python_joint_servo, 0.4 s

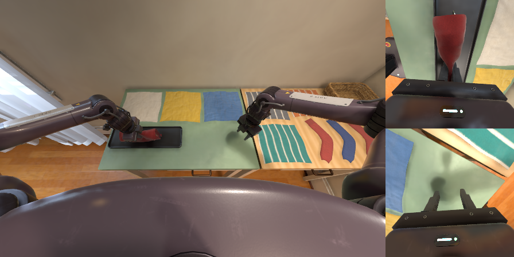R joints 83 52 -113 95 -62 -7 11, 453 -281 862, -1 0 -100, -86 -50 1, 51. L joints 69 66 -94 109 -62 -22 38, 435 289 887, 17 0 -98, 98 0 17, 8. Torso joints 816. Base. Head 0 60. Camera 122 0 1509, 49 0 -87, 0 -100 0
right.servo_j([1.443, 0.912, -1.968, 1.651, -1.082, -0.116, 0.200])
right.gripper.move(0.051)
left.servo_j([1.198, 1.150, -1.640, 1.904, -1.081, -0.389, 0.667])
left.gripper.move(0.008)
torso.move(0.816)
base.move(0.000, 0.000, 0.000)
head.move(0.001, 1.051)

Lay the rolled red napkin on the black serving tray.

left.servo_j([1.168, 1.139, -1.650, 1.872, -0.995, -0.428, 0.619])
left.gripper.move(0.006)
head.move(0.001, 1.049)
